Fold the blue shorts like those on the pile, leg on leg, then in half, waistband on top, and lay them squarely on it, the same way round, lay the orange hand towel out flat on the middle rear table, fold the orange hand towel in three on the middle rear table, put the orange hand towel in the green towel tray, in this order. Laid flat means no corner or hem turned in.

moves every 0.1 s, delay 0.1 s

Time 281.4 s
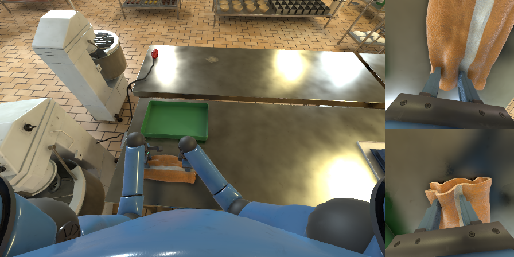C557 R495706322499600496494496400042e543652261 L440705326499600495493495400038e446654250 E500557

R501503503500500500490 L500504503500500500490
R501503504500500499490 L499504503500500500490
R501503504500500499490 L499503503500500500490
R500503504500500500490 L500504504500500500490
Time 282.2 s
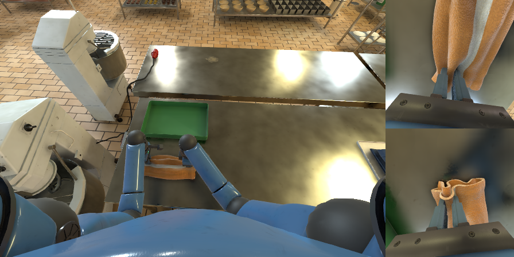C557 R495705324499600497494496400016e542652262 L440705328500600494494494400015e446654253 E500557

R501504502500500499493 L499504502500500500493
L499504501500500500493
hold
hold
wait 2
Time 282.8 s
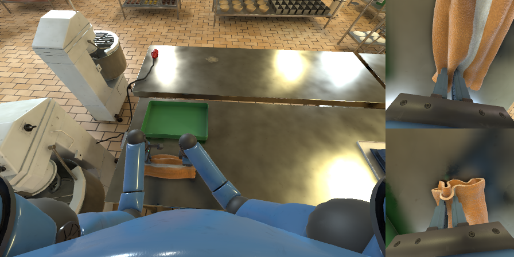C557 R495706325499600496494496400015e542652263 L440705329500600494493494400015e446654253 E500557

hold
R501498501502500500500 L499498501502500500500
R501491501504500499500 L499492502504500500500
R501487502505500499500 L499487502505500500500
R501484503506500499500 L500483503506500500500
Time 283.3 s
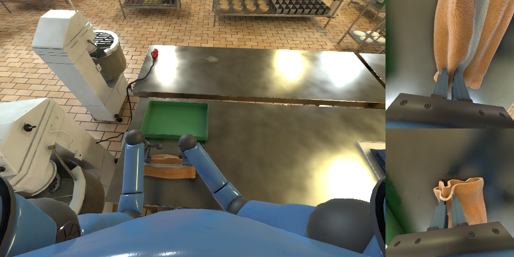C557 R495703325500600500494500400013e543652261 L440703329500600498493498400014e446654251 E500557

R501480503507500499500 L500480504507500500500
R501478504508500499500 L500478505508500500500
R501476508508500500500 L500476507508500499500
R502475512508500500500 L500475511508500499500
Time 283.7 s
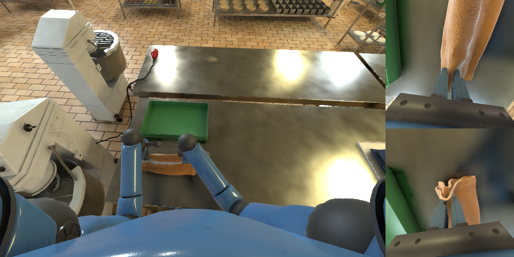C557 R496694327501599511494511401013e543652259 L440694331500600509493509401014e446654249 E500557

R502475516508500499500 L501475516508500500500
R502477519508500499500 L501477520508500500500
R503481521508500499500 L501481521508500499500
R503485522507500499500 L501484522507500499500
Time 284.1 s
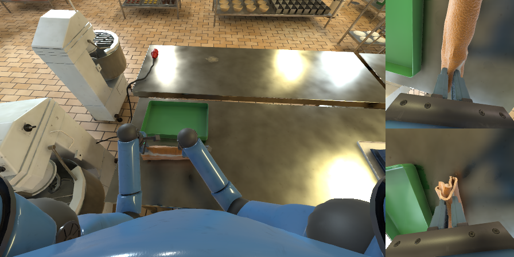C557 R497683334501598522494522403013e542652261 L441683338502598520493520402014e446654251 E500557

R503488522505500499500 L501487522505500500500
R503490522504500500500 L501490522504500500500
R503493521504501500500 L501494521503499500500
R502495518 L501496518503499500500
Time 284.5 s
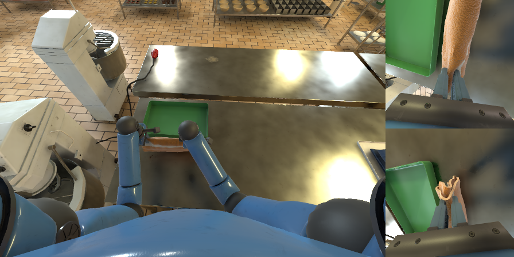C557 R498678344501596529494529404013e540651265 L442678348503596527494527404014e446653258 E500557

R502497510502500499500 L500497511
R501499503
hold
hold
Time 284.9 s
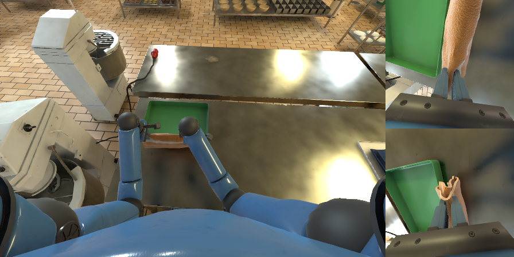C557 R498677347502595531494531405013e539650267 L442677351503596528494528404014e446653261 E500557

hold
hold
hold
hold
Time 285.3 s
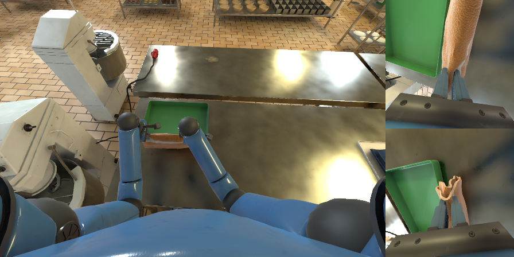C557 R498677348502595531494531405013e539650268 L442677352503596528494529404014e446653262 E500557

hold
hold
hold
hold
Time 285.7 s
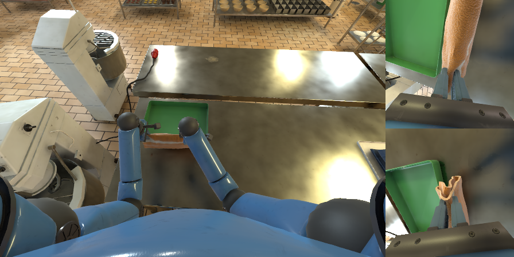C557 R498677348502595531494531405013e539650268 L442677352503596528494529404014e446653262 E500557

hold
hold
hold
hold
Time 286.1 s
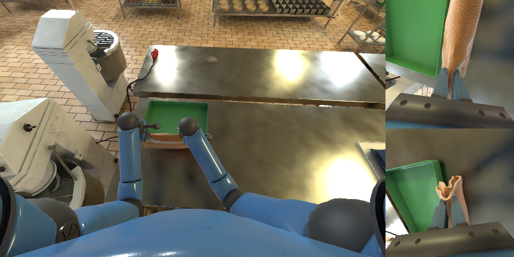C557 R498677347502595531494531405013e539650268 L442677351503596528494528404014e446653262 E500557

hold
hold
R501502507 L500501508
R502503516 L501502516501500501500
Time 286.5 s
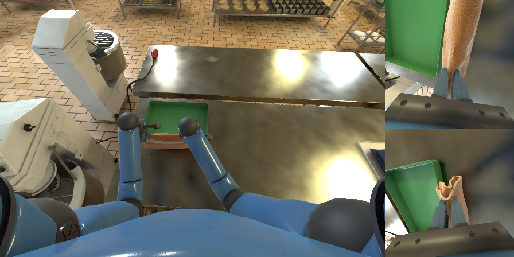C557 R498677348502595531494531405013e539650268 L442677352503596528494529404014e446653262 E500557

R503504522 L502504522
R504505525501500500500 L502506525
R504506527 L502507527501500500500
R503507528502500500500 L502507528502500500500
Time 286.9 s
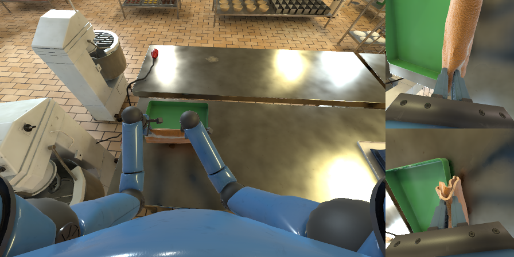C557 R499679358502595531494531405013e537648273 L443679362502596529494529404014e446651269 E500557

R503508527 L502507527
R503509526 L502508526
R503510525502500500500 L502510525502500500500
R503510522 L502511523
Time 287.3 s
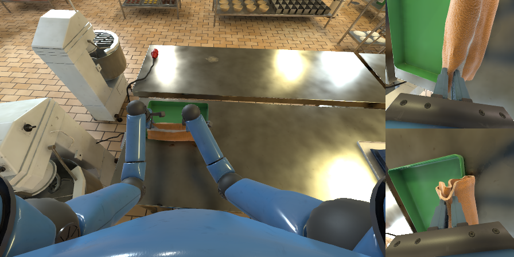C557 R500683370502595532494532405013e536645281 L444683374503595530494530405013e446648278 E500557

R503510518 L501510518
R502508515 L501508514
R501505508501501499500 L500505508
hold
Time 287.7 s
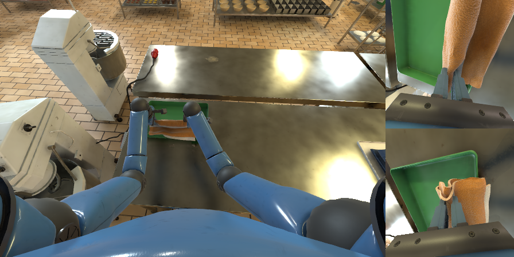C557 R501687377502594533494533406013e535642286 L445686381503595531494531405013e446645284 E500557

R501500499501500500500 L499500499501500501500
hold
hold
hold
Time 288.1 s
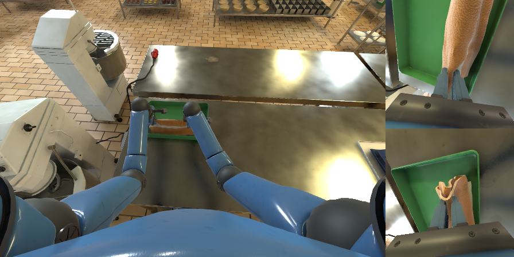C557 R501687378502594534494534406013e534642286 L445686382502595532493532405013e446645285 E500557

hold
L499501499
hold
hold
hold
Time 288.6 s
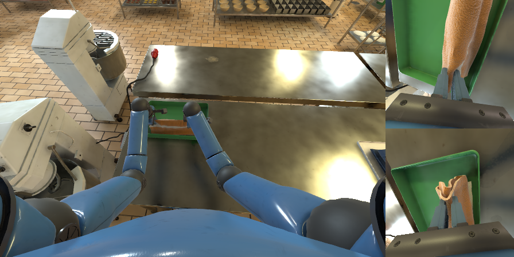C557 R501687377502594534494534406013e535642286 L445686381502595532493532405013e446645284 E500557

hold
hold
R500500500e500506500 Le500506500
Re499510500 L499500499e500510501
R501499499e499512501 Le500511501
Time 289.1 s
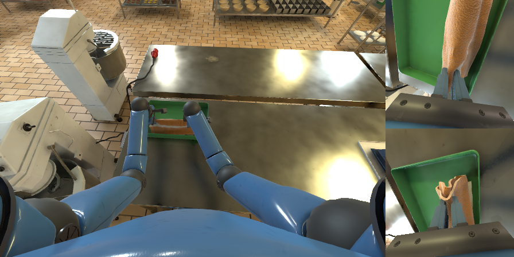C557 R501685378502594534494534406013e534641286 L445685381502595532493532405013e446644284 E500557

Re499512501 Le500512502
Re499514502 Le500514503
Re498516503 Le500516504
Re498517503 L499499500e500517505
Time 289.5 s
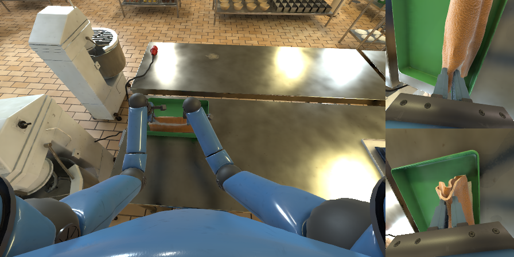C557 R501679377502594534494534406013e534640287 L445679381502595532493532405013e446644286 E500557

R500499500e498517504 Le500517505
Re498517504 Le500517506
Re498517504 Le500517506
Re498517504 Le500517506
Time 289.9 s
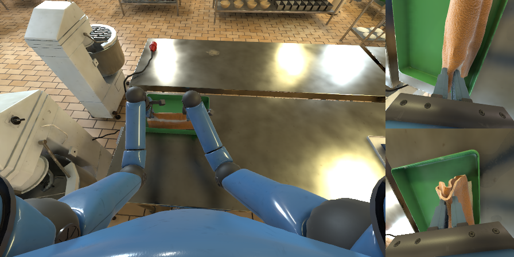C557 R501670377502594534494534406013e533639289 L445670382502595532493532405013e446642288 E500557

Re497517505 Le500517506
Re497517505 Le500517507
R501500500e497515505 Le500515506
Re498513504 Le500513506
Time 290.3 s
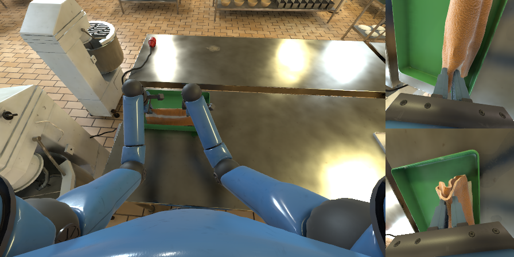C557 R501661377502594534494534406013e532637291 L445661382502595532493532405013e445641291 E500557

Re498511504 L500500499e500511505
Re498509503 Le500509503
Re499506502 Le500507503
R500501499 L499500500
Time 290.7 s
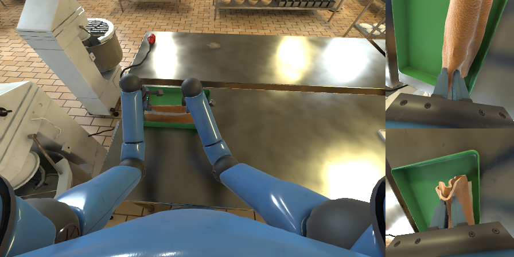C557 R501655377502594534494534406013e531636293 L445655381502595532493532405013e446640294 E500557

hold
L499501499
R501500500
hold
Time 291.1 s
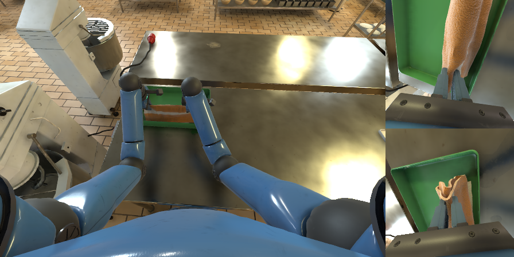C557 R501655377502594534494534406013e531636294 L445654381502595532493532405013e445640294 E500557

hold
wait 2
R501504504 L500503504
R501507509 L500507509501500500500
R502509512501500500500 L501510512
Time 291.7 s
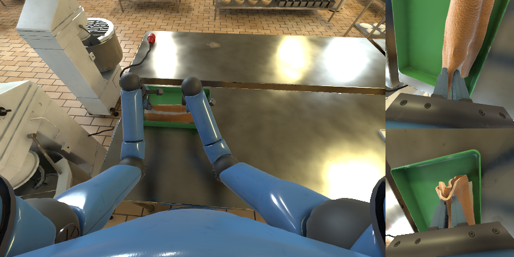C557 R501656379502594533494533406013e531636294 L445655383502595532493532405013e445640295 E500557

R502510514502500500500 L501511514
R502512516 L501512515502499500500
R502512516 L501512516
R502513515502500500500 L501513516
